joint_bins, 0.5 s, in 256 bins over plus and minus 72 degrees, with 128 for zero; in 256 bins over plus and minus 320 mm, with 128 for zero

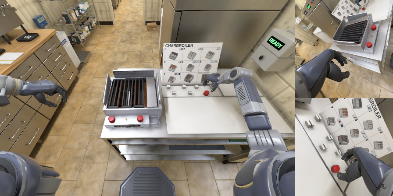R joints 52 57 -54 59 54 -62 -35, 630 -417 93, 7 -18 -98, 92 38 0, 46, tips 14 16 125, 24 77 125, 6 78 125, -10 40 66, -21 40 59. L joints 83 60 -50 96 85 -100 -38, 405 400 237, 0 -1 -100, -76 65 0, 25, tips 15 -27 125, 24 -66 126, 7 -67 125, -10 -40 66, -21 -39 60. Torso joints 672. Base. Head 0 52. Camera 109 0 646, 61 0 -79, 0 -100 0

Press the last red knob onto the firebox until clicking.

126 128 129 119 127 134 127 124 128 128 128 128 128 128 128 128 128 128 128 128 128 128 128 128 128 128 128 128 128 128 67 128 128 128 128 128 128 128 128 128 128 128 128 128 128 128 128 128 128 128 128 128
